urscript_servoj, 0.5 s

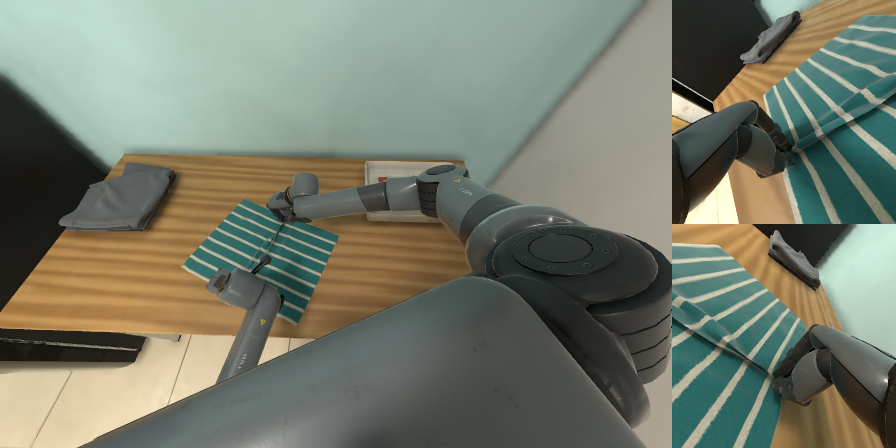R joints 49 35 -80 81 44 -30 27, 598 -16 816, 1 2 -100, 70 71 2, 0, tips 17 31 122, 23 44 123, 6 44 123, -13 48 121. L joints -15 13 -38 108 -37 -83 83, 407 177 817, 2 2 -100, -71 -70 -3, 0, tips 16 -34 123, 24 -49 124, 6 -50 124, -13 -48 121. Torso joints 747. Base. Head -22 58. Camera 112 -27 1487, 49 -20 -85, -38 -93 0
servoj([0.8635, 0.6155, -1.3880, 1.4134, 0.7634, -0.5167, 0.4685]) # right
rq_move(255) # right
set_thumb([0.017, 0.031, 0.122]) # right
set_index([0.023, 0.044, 0.123]) # right
set_middle([0.006, 0.044, 0.123]) # right
set_ring([-0.013, 0.048, 0.121]) # right
servoj([-0.2656, 0.2275, -0.6628, 1.8898, -0.6390, -1.4446, 1.4467]) # left
rq_move(255) # left
set_thumb([0.016, -0.034, 0.123]) # left
set_index([0.024, -0.049, 0.124]) # left
set_middle([0.006, -0.050, 0.124]) # left
set_ring([-0.013, -0.048, 0.121]) # left
set_torso([0.747])
set_base([0.000, 0.000, 0.0000])
set_head([-0.3851, 1.0115])

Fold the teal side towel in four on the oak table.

servoj([0.8687, 0.6435, -1.3769, 1.4614, 0.7604, -0.5431, 0.4798]) # right
set_thumb([0.022, 0.067, 0.105]) # right
set_index([0.021, 0.025, 0.112]) # right
set_middle([0.006, 0.036, 0.118]) # right
set_ring([-0.012, 0.048, 0.121]) # right
servoj([-0.2697, 0.2250, -0.6624, 1.9256, -0.6434, -1.4717, 1.4230]) # left
set_thumb([0.023, -0.075, 0.102]) # left
set_index([0.022, -0.025, 0.111]) # left
set_middle([0.006, -0.038, 0.118]) # left
set_base([0.000, 0.000, 0.0003])
set_head([-0.3833, 1.0113])
